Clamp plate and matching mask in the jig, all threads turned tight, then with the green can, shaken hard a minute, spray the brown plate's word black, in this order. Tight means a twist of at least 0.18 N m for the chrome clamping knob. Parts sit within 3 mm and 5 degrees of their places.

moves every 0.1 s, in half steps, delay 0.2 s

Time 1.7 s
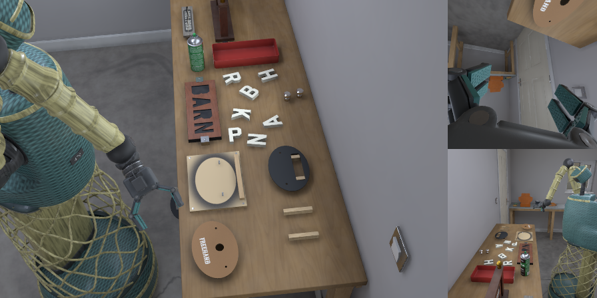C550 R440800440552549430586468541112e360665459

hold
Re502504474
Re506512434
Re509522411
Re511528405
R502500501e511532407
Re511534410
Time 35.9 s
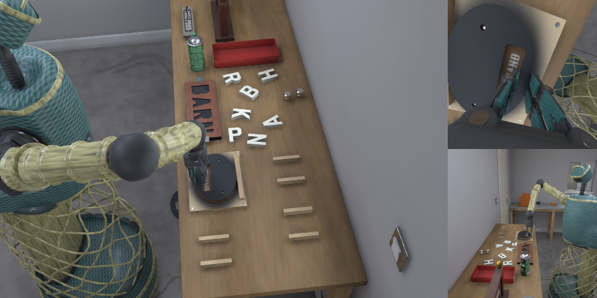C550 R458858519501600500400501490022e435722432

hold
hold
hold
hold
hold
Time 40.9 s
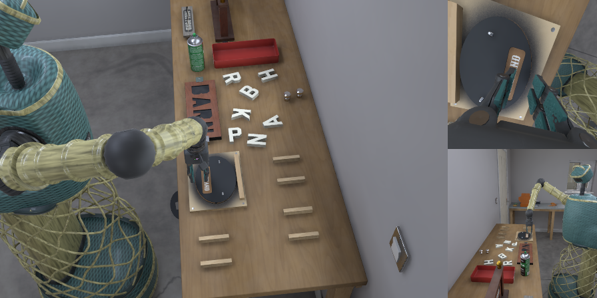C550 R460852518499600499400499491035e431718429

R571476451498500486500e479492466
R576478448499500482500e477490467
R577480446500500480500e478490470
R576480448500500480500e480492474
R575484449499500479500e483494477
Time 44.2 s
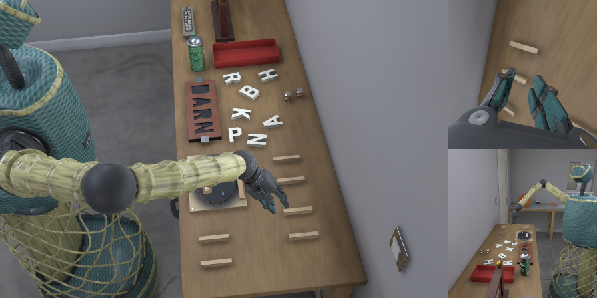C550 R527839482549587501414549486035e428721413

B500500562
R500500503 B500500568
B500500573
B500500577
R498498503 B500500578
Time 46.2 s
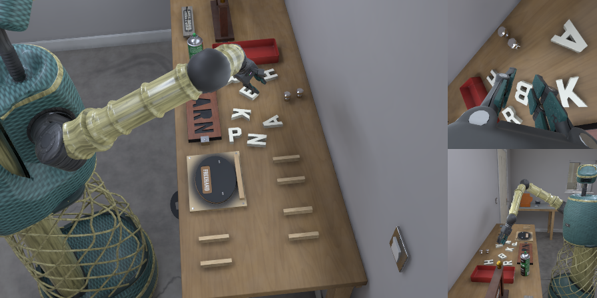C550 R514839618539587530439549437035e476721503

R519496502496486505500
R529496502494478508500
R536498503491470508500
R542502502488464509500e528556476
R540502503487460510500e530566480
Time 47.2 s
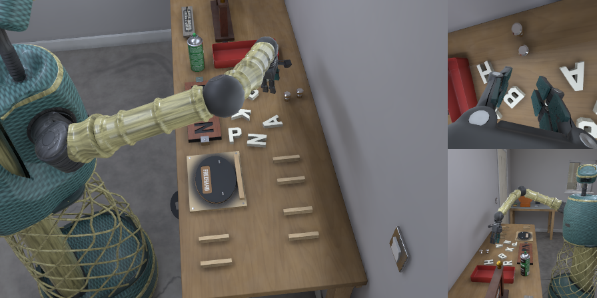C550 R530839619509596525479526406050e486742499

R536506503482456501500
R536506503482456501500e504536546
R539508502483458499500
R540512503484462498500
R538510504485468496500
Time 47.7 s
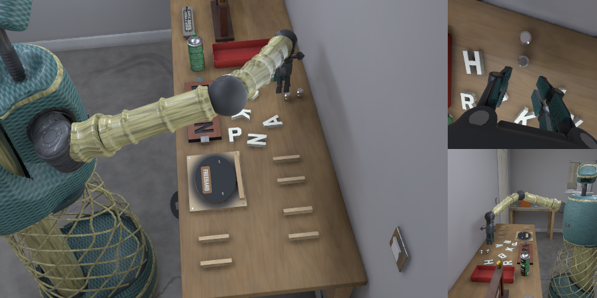C550 R541841619499600510518510402050e488752511

R530510503488474496500
R522508502492482497500
R516508499497490498500
R507504501498496499500
R502500501
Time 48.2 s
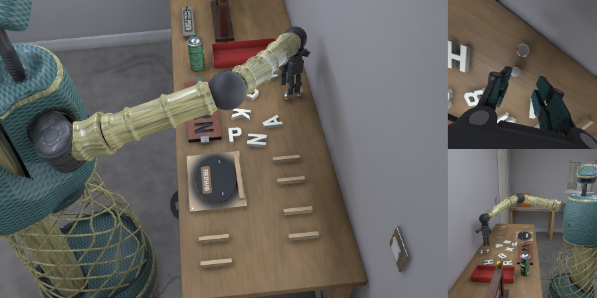C550 R549844619500600500539501408050e487756521

hold
hold
hold
R500500497
hold
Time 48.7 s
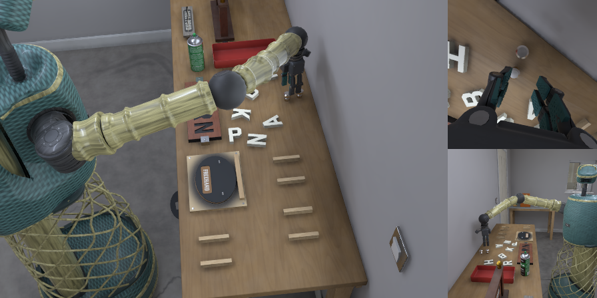C550 R549844619500600500539500408050e487756521

R502498501500498500500
R504496505498494499500
R507496508498484496500
R510496510498476496500e500510510
R513496513498466496500
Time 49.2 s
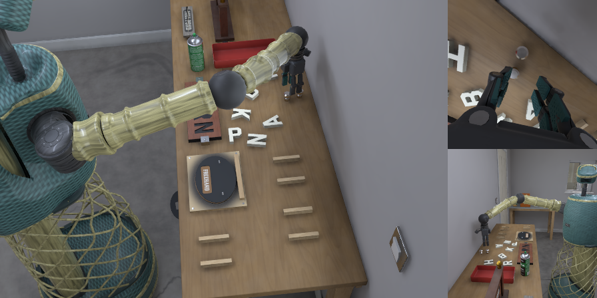C550 R550844620501600499545499410050e487756523

R513500515496460495500
R513500515496456495500
R511498516496454495500
R513498513498454493500e500510513
R515498514498454493500e498510509
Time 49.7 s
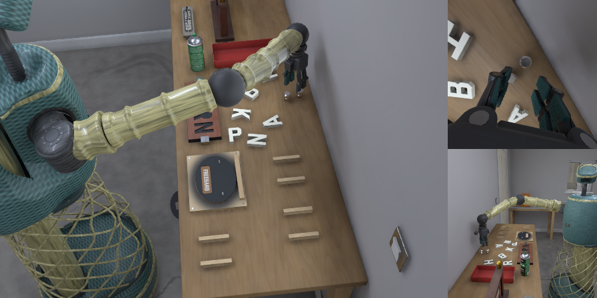C550 R554843623506600497574494433050e486759527

R515502514498456493500e498508509
R512502517498458493500e497506510
R511502516499464494500e499510507
R510502513499472494500
R511502506501482496500
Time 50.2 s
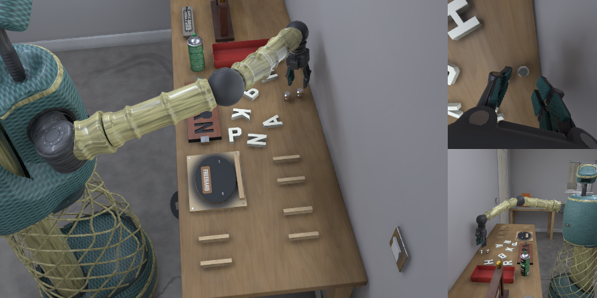C550 R557844627512599499594488468050e486762530

R506500505501490498500
R503500502501496498500
R498500503
R498498499500500500500
hold
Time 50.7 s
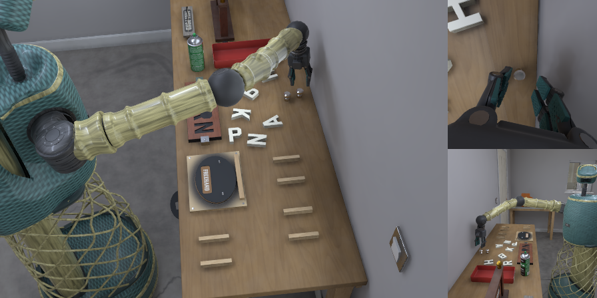C550 R559844629514599500596486476050e486762531

hold
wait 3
R500498503
hold
R499500502
hold
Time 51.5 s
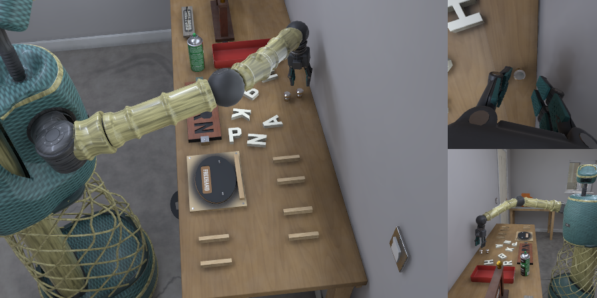C550 R559844629514599500596487476050e485762531

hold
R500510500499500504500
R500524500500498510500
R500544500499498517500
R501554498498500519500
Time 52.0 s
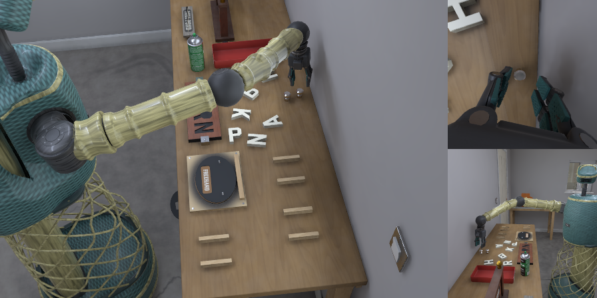C550 R559846629510599500597490477050e486765532

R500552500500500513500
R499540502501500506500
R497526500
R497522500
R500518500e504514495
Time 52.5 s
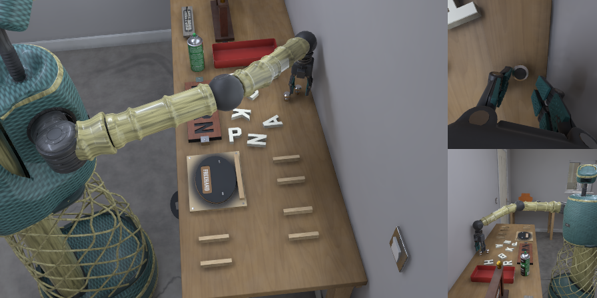C550 R559857628500600500597500477049e485775538

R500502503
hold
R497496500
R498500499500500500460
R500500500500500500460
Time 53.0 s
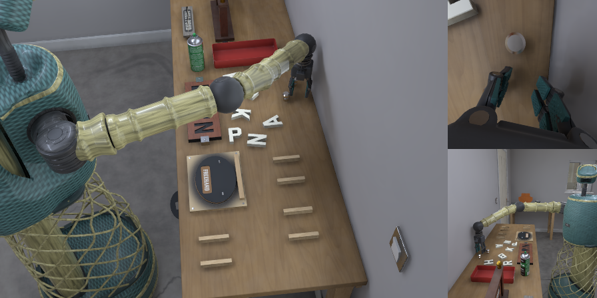C550 R559859628500600500597500477050e485776537

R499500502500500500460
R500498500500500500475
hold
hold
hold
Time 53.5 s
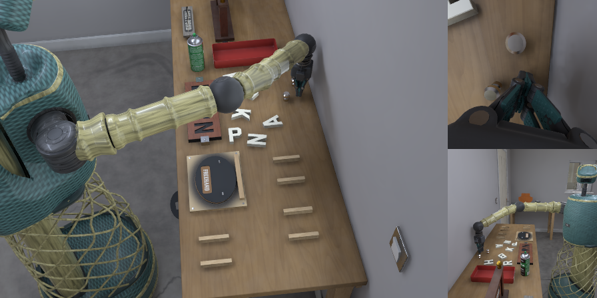C550 R559859628500600500597500477000e485776537

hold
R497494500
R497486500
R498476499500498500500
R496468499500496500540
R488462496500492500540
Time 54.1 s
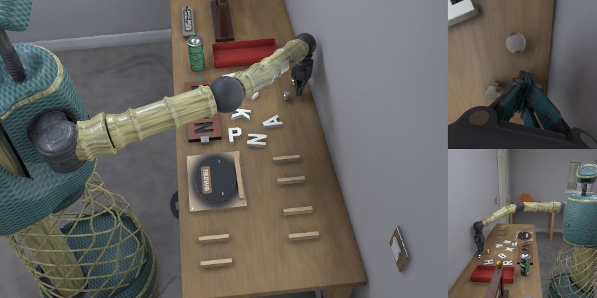C550 R559857628500600500597500477000e485775537

R481462492500484500540
R473468489500476500538
R466474491500468500500
R463478492499464502500e506478466
R464480487499466502500e508486463
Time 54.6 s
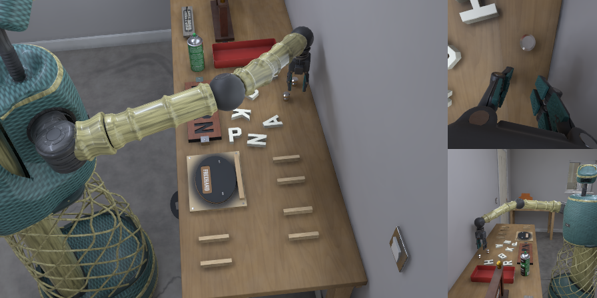C550 R554849627501600500600499492050e487766529

R469486488500470500500
R475490490500476500500
R481494495500486503500
R488496499500494503500
R496498499500498500500
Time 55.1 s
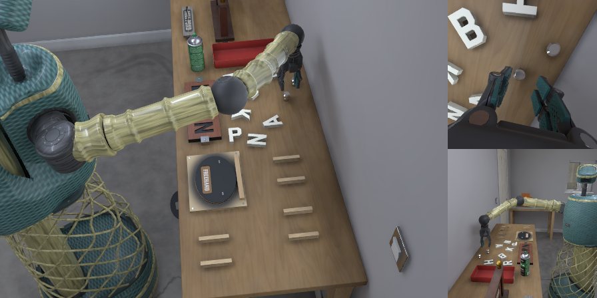C550 R546845624501600500598499520050e488762522

hold
hold
hold
R499510502
R499524502
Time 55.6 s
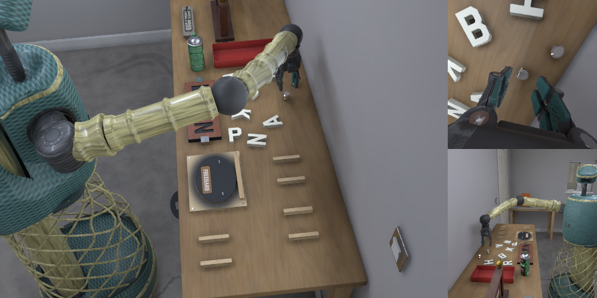C550 R545844624500600500598500521050e488762521

R500540500
R500548500
R498548499
R496540502499498502500e502530504
R498528499e502522504
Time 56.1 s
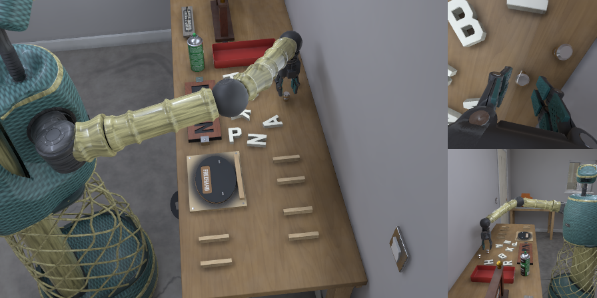C550 R545855624500600500598500521050e488767523

R501518498500500500500e502512501
R500506500
hold
R500498500
R500498500500500500460
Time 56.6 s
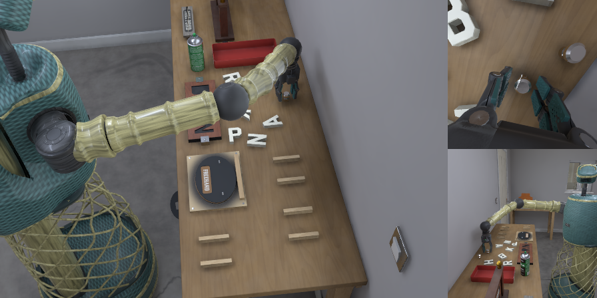C550 R545859624500600500598500522050e489770523

R500498500500500500460
R500498500500500500460
R499500502500500500466
R499500502
hold
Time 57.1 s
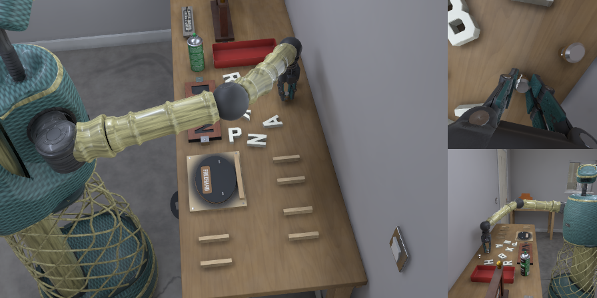C550 R545859624500600500598501522026e489770523

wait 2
R500492500
R498482499
R498466496
R495454491501498498500
R487444477502494497500
R479442461504492495500e506458434
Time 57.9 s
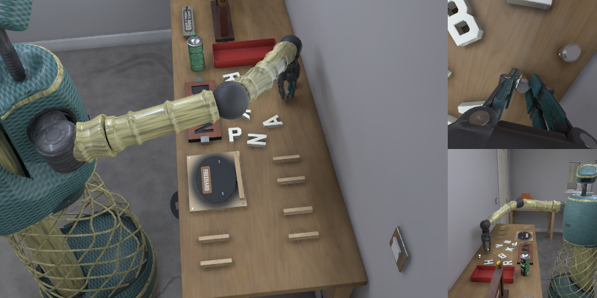C550 R545854623500600500598500522026e489765521

R470448444505486491500e505456408
R463458431508482483500e503454386
R460466421511476476500e498454369
R459474415512472471500e491462361
R456480413512470469500e484468364
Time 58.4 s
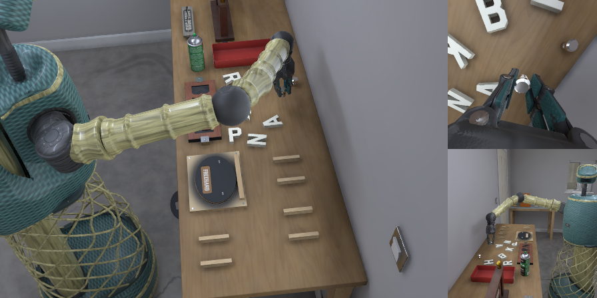C550 R538841610511599506593487533026e489753494

R456486413509468466500e478476369
R454488409503466467500e474486374
R453490408496464469500e471494381
R451492406490462474500e468498391
R451494406483462479500e466502397
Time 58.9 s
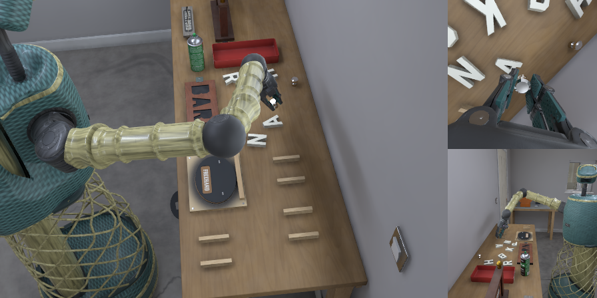C550 R526837585537591520571458557026e483747459

R451496404478460483500e464506403
R450500401474460488500e461508407
R452502399471460495500e459510413
R452504402469460501500e457514416
R451506404468462508500e457520421
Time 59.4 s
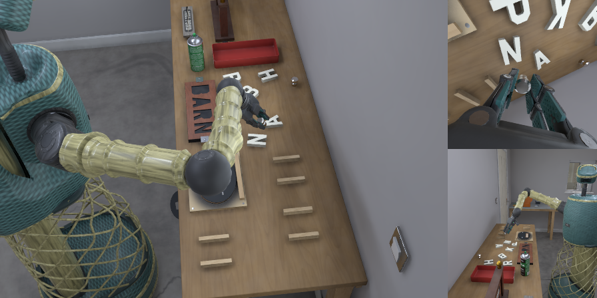C550 R512836559545587521536461585026e472749431

R452506405469464514500
R454508406470464522500
R453512408472466526500
R453512410475468529500
R455514412480470530500e460554441
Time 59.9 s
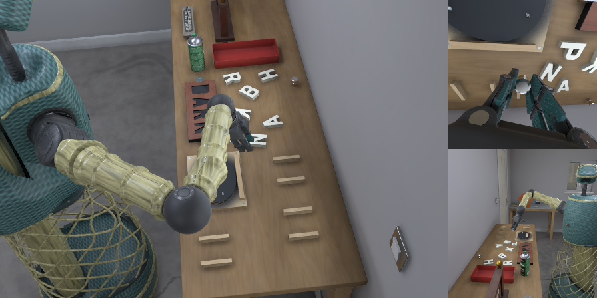C550 R498838534529595511505487599026e459757411

R455520412485472529500
R458524414489476524500
R462528428491482518500
R470530441495486514500
R481526460495490509500
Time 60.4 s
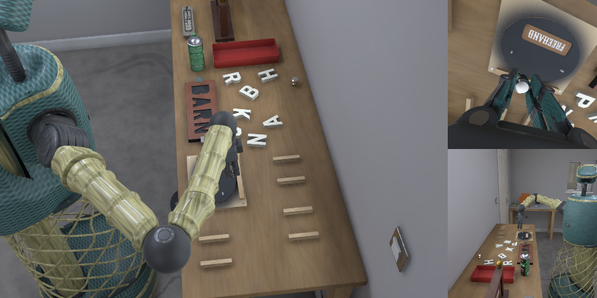C550 R486843510505600502481499598026e446775394

R488520476
R495510491
hold
hold
R500498500
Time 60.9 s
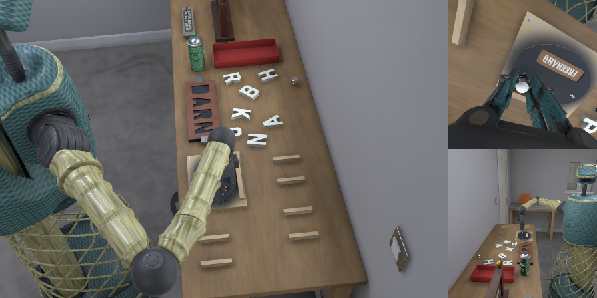C550 R482849503500600500475500597026e442782390

hold
hold
R500498503
hold
R499500502
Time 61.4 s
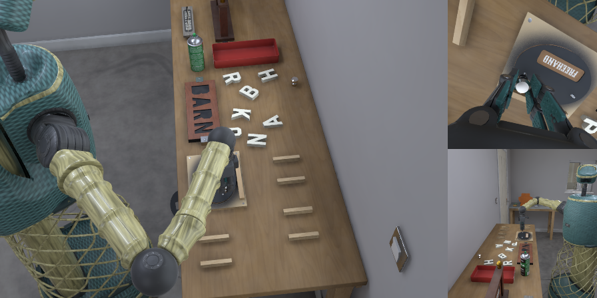C550 R482849503500600500475500597026e442782390

R497502500
R496506499
R494508498
R494508498
R496508499
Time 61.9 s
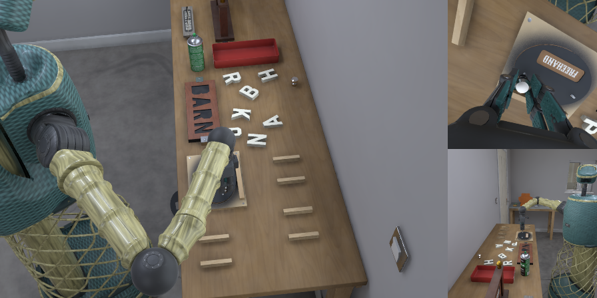C550 R481850503500600500475500597026e441782390

R496508499
R497510498
R498510499
R499510502
R499514502
